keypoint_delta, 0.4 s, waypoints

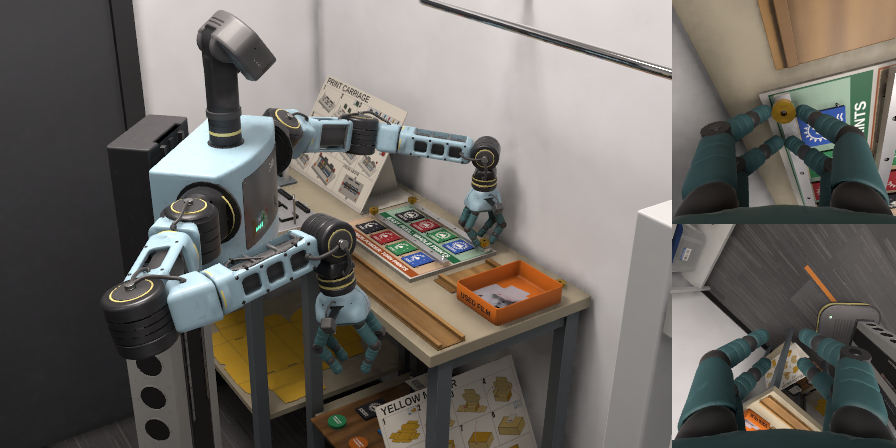R 14 827 1189, 17 98 -4, -96 17 23, 30, tips 19 -23 131, 19 23 131, -19 23 131, -19 -23 131. L 340 989 1936, 0 100 1, -96 0 -28, 24, tips 19 20 131, 19 -20 131, -19 -8 127, -19 9 127. Base. Camera 1018, -1 44 90, 100 2 0

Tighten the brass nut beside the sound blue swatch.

R500500500504499499496501501t500500500i500501501m500500500r500499499 L487500487528500465471500534t500501500i500499500m500488503r500510503 B500500500
